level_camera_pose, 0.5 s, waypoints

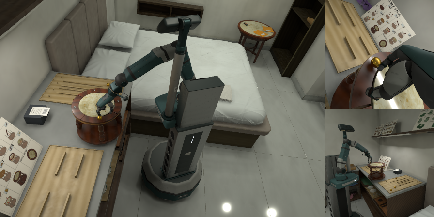R -230 1007 926, 2 100 1, -90 2 -43, 31, tips 15 14 124, 15 77 125, 6 43 74. Base. Camera 2048, 8 71 70, 99 -11 0
R443752482502600501410502457031t500500500i500500500m500500500 B500500500

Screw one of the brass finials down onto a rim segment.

R447752477501600500412501453031t499500500i501502501
